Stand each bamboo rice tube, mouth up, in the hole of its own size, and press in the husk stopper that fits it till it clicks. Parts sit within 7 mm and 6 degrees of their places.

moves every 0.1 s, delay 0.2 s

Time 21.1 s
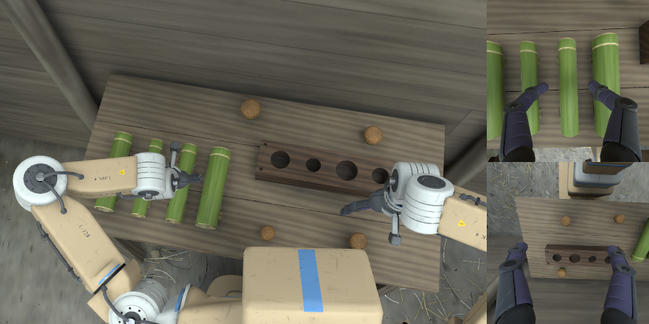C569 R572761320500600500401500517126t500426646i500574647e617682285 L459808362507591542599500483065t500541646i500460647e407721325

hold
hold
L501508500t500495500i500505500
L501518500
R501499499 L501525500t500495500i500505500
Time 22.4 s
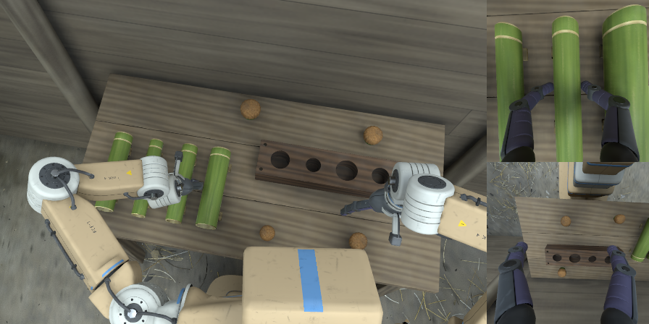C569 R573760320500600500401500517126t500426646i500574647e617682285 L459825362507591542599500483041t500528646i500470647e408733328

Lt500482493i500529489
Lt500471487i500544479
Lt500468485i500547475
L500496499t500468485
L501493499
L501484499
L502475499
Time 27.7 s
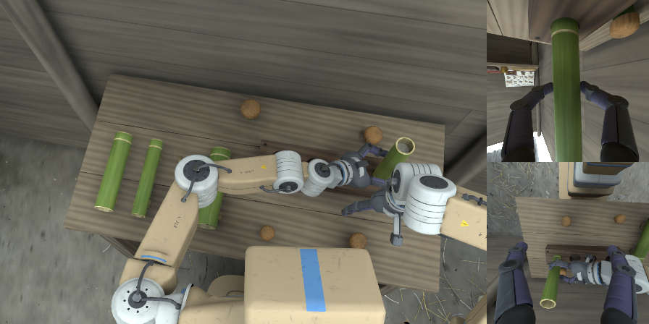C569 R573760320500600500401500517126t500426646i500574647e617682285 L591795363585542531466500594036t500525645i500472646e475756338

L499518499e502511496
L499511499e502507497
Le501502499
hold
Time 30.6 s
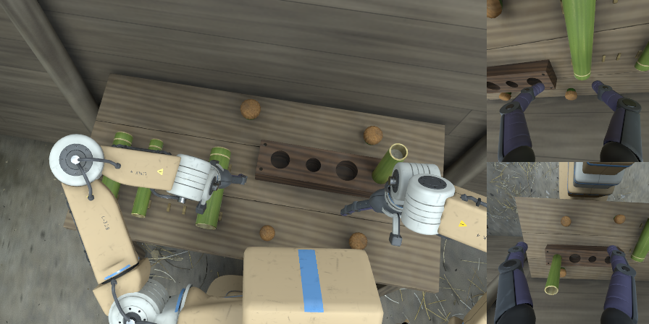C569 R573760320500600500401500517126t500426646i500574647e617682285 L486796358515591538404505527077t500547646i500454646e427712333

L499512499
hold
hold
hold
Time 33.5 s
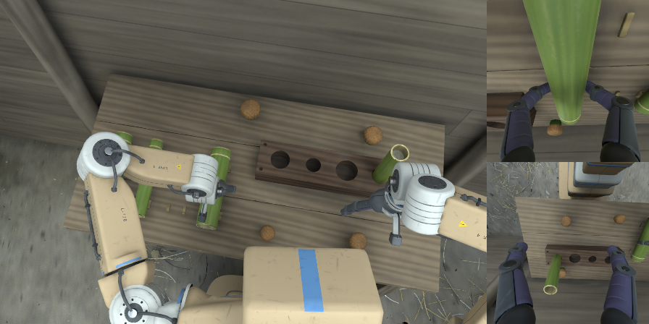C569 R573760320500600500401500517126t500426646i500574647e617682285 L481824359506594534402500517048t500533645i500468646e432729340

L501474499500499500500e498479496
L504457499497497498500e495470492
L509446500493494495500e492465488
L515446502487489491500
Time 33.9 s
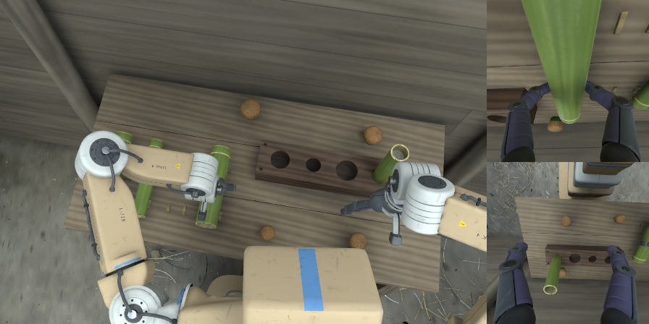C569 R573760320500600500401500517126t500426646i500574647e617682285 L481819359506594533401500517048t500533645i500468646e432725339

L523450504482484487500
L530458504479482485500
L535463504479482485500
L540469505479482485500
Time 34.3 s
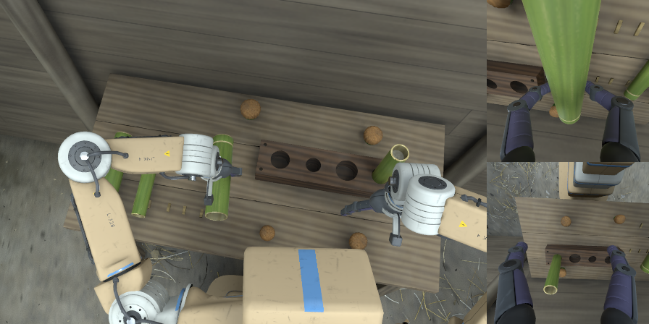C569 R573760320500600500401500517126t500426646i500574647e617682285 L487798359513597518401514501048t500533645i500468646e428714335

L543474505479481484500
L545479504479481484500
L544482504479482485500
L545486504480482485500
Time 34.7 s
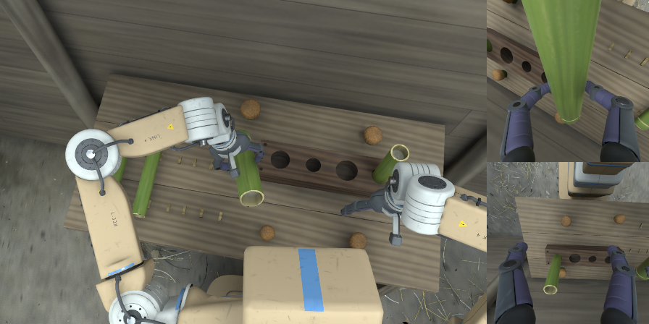C569 R573760320500600500401500517126t500426646i500574647e617682285 L503786361533594494410530468048t500533645i500468646e433714337

L546489505480481485500e517521509
L546492504480482485500
L547492504479481484500
L546494503480481484500
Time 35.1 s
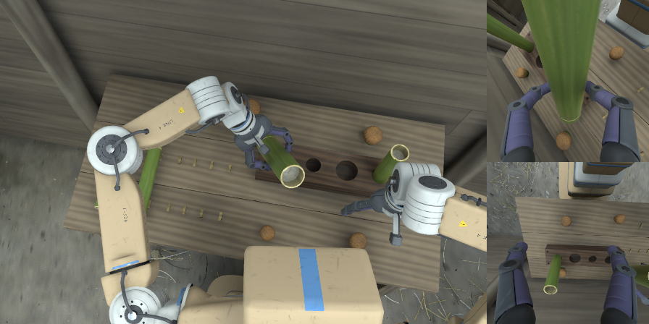C569 R573760320500600500401500517126t500426646i500574647e617682285 L523780363555581479429532437048t500533645i500468646e441721341

L546495503480481485500
L547497503479482485500
L548499503480482485500
L548504502483483486500
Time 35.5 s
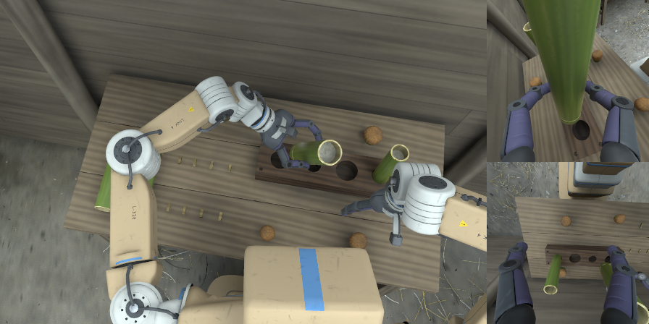C569 R573760320500600500401500517126t500426646i500574647e617682285 L543778365577559475456521413048t500533645i500468646e447735344

L547508502485486488500
L535512501491491492500
L519512500
L507507499
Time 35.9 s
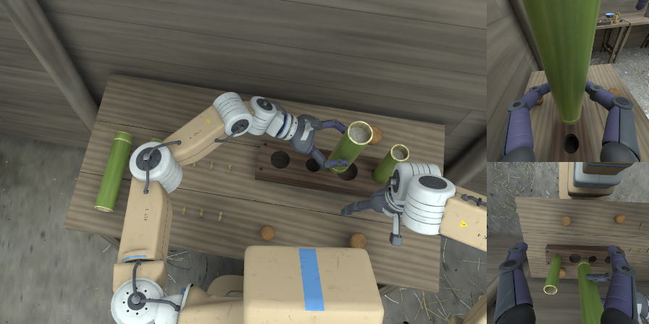C569 R573760320500600500401500517126t500426646i500574647e617682285 L564780367591537482480502402048t500532645i500468646e456752343

L502501499
hold
L499498498
L499499498
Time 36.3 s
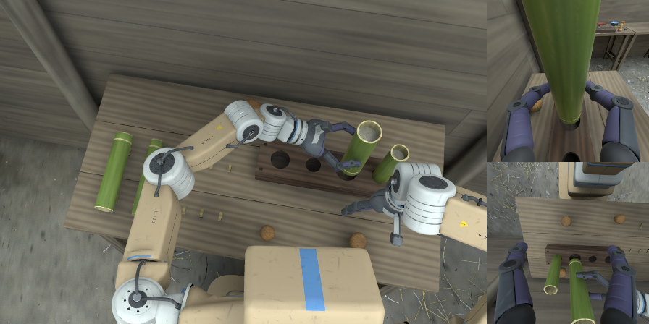C569 R573760320500600500401500517126t500426646i500574647e617682285 L569783367593534484483500401048t500532645i500468646e460755342

L498506498
L497514498500500501500
L497517498
L498514499
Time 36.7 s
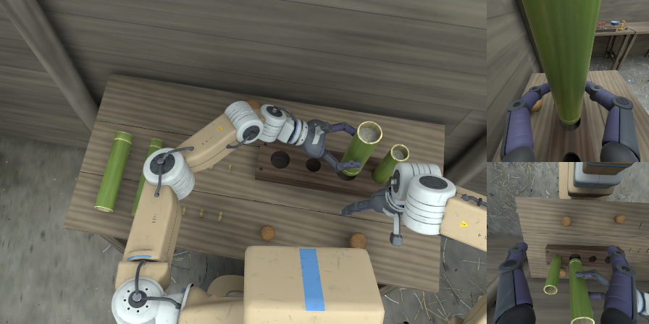C569 R573760320500600500401500517126t500426646i500574647e617682285 L569785367593534484483500401048t500532645i500468646e460756341

L499514499
L499514499e504503499
L499517498
L499519499
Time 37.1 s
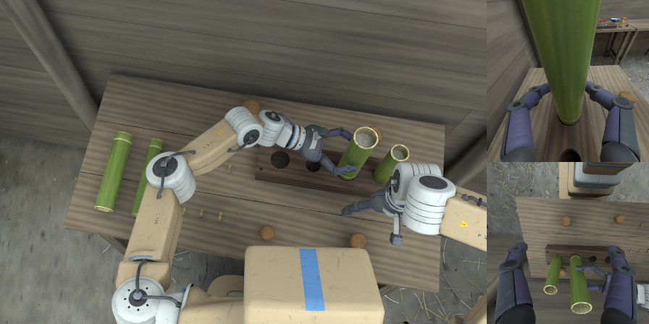C569 R573760320500600500401500517126t500426646i500574647e617682285 L569792367592535484483500401048t500532645i500468646e461759340

L499520499
L499516498
L499509498
hold
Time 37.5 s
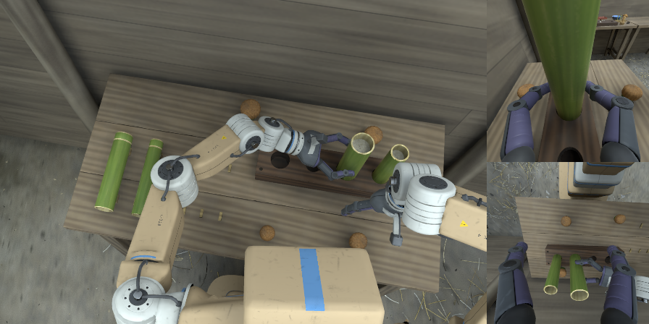C569 R573760320500600500401500517126t500426646i500574647e617682285 L569801367592535484483500402048t500532645i500468646e463762339

hold
hold
L498500499t500474492i500538486
L496500499t500491498i500514497
L488499501t500501500i500499500
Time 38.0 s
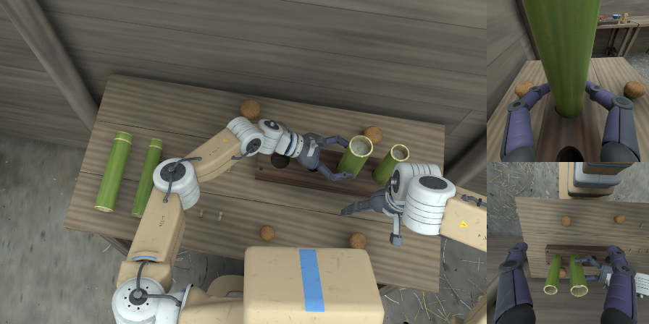C569 R573760320500600500401500517126t500426646i500574647e617682285 L569803367592535484483500401048t500533645i500468646e464763339

L477497503500500501500t500503500i500497500
L460495505502502502500t500504500i500497500
L446492505506505504500i500497500
L440492504512511508500i500497500
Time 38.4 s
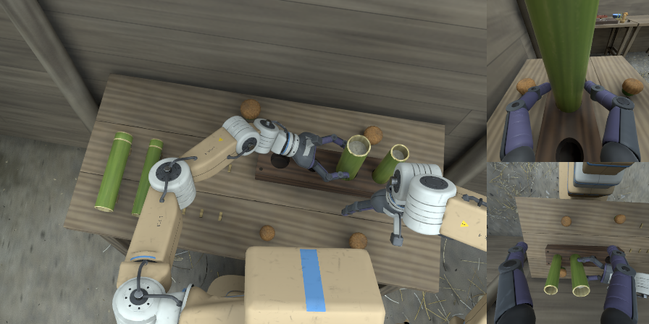C569 R573761320500600500401500517126t500426646i500574647e617682285 L564803368592536484483500401052t500534646i500466646e460763339

L438492502518516513500t500501500e471458508
L440492501521519515500t500501500e479451507
L441493499521520516500
L439493498521520516500
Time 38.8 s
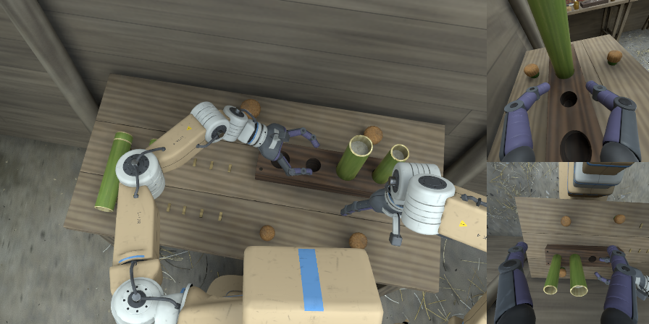C569 R573760320500600500401500517126t500426646i500574647e617682285 L540801370585548479469514406058t500537646i500463646e444754342

L439494497522520516500
L440494496522520516500
L440495495522520517500
L440496494522520517500e481463487
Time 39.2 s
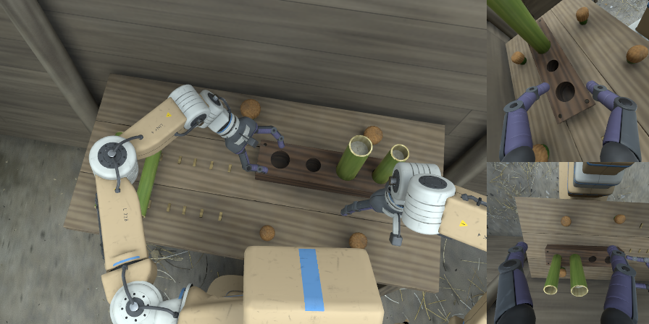C569 R573760320500600500401500517126t500426646i500574647e617682285 L515800370566572478442531425059t500538646i500462646e434736341

L440496494522520517500e479468485
L439496493522520517500e475474482
L440497493522519517500
L440499493522519517500
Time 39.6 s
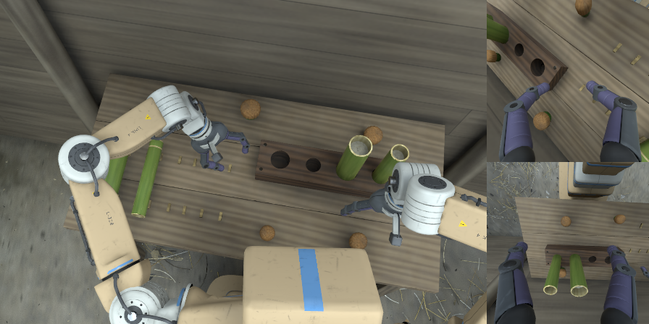C569 R573760320500600500401500517126t500426646i500574647e617682285 L490799368543590488417534455059t500538646i500462646e423723336

L440500494522519517500
L441502494521519517500
L440505494521519516500e466505470
L442510494518516514500
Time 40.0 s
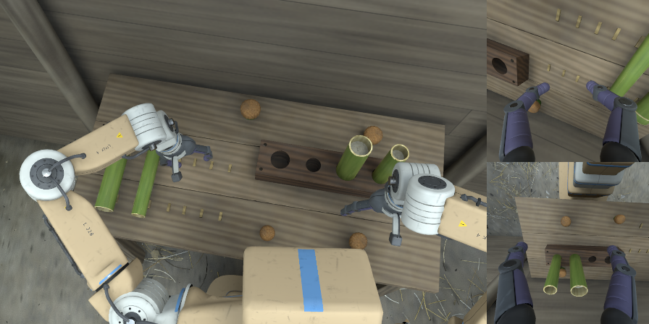C569 R573760320500600500401500517126t500426646i500574647e617682285 L464799367521597510403522489059t500538646i500462646e410717326

L448515495514512511500
L465518498508507507500e478526480
L482517500e490519492
L494510500e499507500
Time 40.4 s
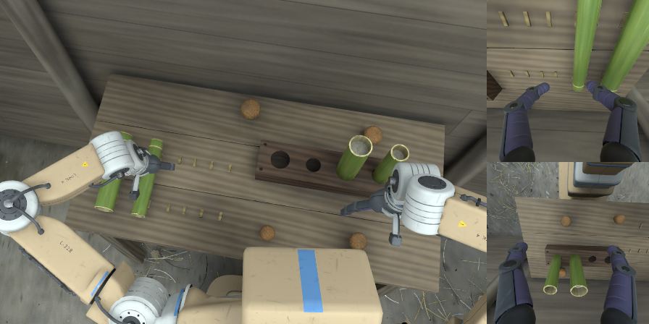C569 R572760320500600500401500517126t500426646i500574647e617682285 L441804365508595531401503515059t500538646i500462646e395723312

hold
hold
hold
L501508500t500495500i500505500
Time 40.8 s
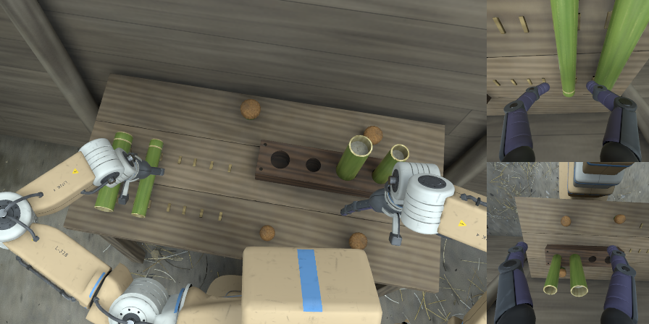C569 R573761320500600500402500517126t500426646i500574647e617682285 L435809366506594533402500517059t500538646i500462646e392728309

L501518501e501512505
L501526500t500495500i500505500e502513506
L501526500t500496500i500505500e502510505
L501524500t500496500i500505500
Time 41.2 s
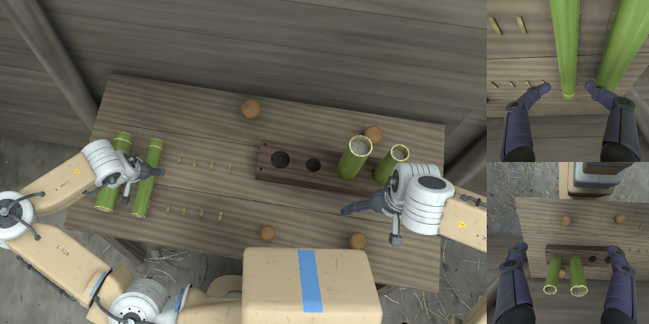C569 R573760320500600500401500517126t500426646i500574647e617682285 L436813366506594533402500517053t500535646i500465646e392730310

L501519500t500496500i500505500
L501513499t500496500i500505500
L500507499t500496500i500505500
Lt500496500i500505500
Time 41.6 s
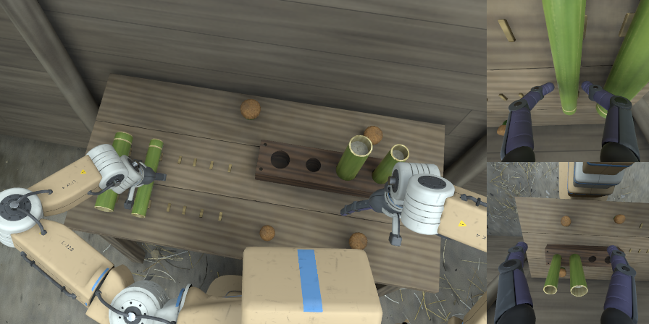C569 R573760320500600500401500517126t500426646i500574647e617682285 L436824366506594533402500517043t500530646i500471646e393734313

L501500499t500501500i500504500
Lt500495499i500508498
Lt500482494i500526490
Lt500470487i500540479
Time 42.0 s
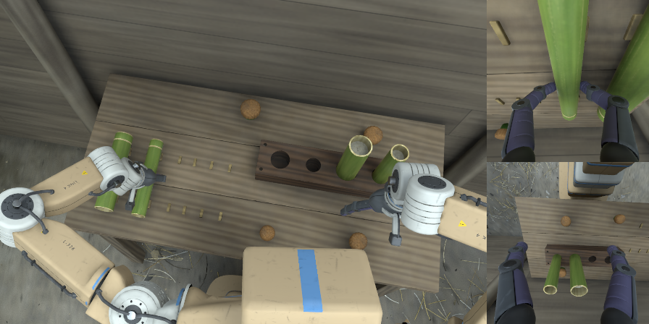C569 R573760320500600500401500517126t500426646i500574647e617682285 L436826366506594534401500517035t500527646i500475647e394735313

Lt500468485i500543475
L501496499t500467485i500544475
L501492499t500468485
L501484499
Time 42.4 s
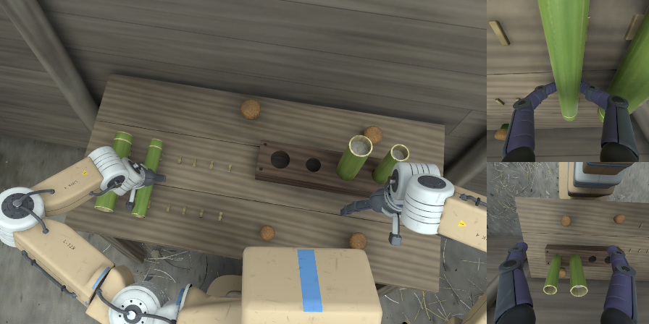C569 R573760320500600500401500517126t500426646i500574647e617682285 L436826366506594533401500517031t500524645i500477646e394735313

L502475499
L512462500498498498500
L524453501494495496500
L536455502488489492500e523472523
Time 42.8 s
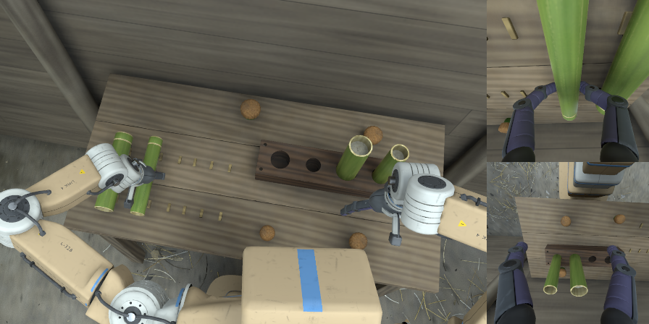C569 R573760320500600500401500517126t500426646i500574647e617682285 L436819366506594533401501517030t500524645i500477646e393733312

L545461503482484488500e531471528
L550468503479482485500e535476528
L553472503478481484500
L553475502478481484500
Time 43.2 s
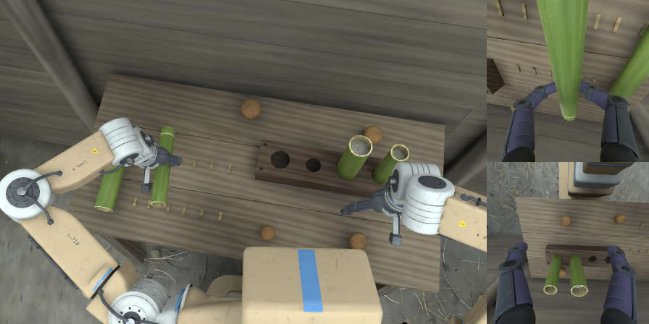C569 R573761320500600500402500517126t500426646i500574647e617682285 L452802367515597517401516498030t500524645i500477646e401723319

L554478502478481484500
L554480503478482484500
L555481503478481484500
L554483502479481485500
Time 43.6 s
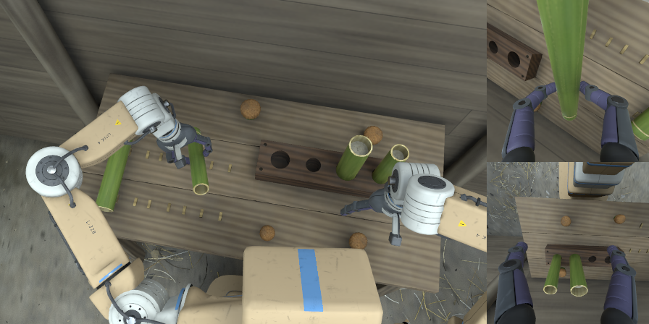C569 R573760320500600500401500517126t500426646i500574647e617682285 L474793368535593493412531464030t500524645i500477646e414719329

L553484501479481485500
L554485501479481484500
L555486501479481484500
L555487501479481484500
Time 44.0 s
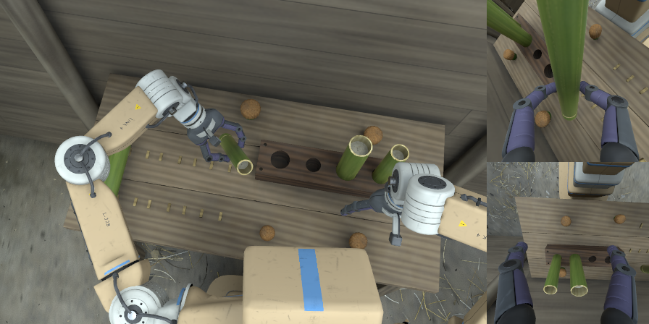C569 R573760320500600500401500517126t500426646i500574647e617682285 L497786369558578478433531433030t500524645i500477646e424724336

L554488501479481484500
L554490501479481484500
L555493501480481484500
L556497500482483486500
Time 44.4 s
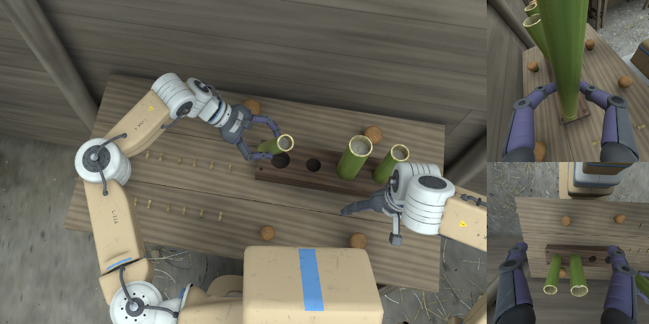C569 R573760320500600500401500517126t500426646i500574647e617682285 L520781370579556476460518410030t500524645i500477646e430737340

L552501500486487489500
L540507500492492493500
L524511500
L509507500500498499500
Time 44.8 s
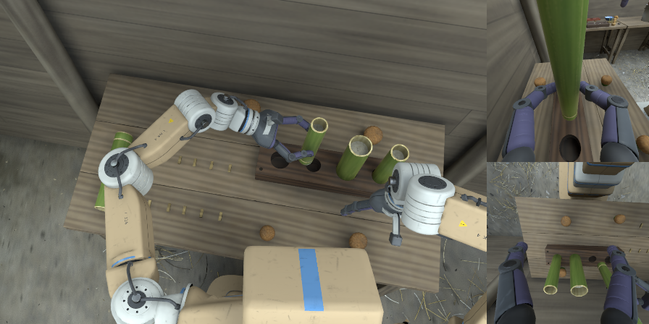C569 R573760320500600500401500517126t500426646i500574647e617682285 L543780371592535482481500402030t500524645i500477646e438753341

L502502499
hold
hold
L500507499501500500500e501499500
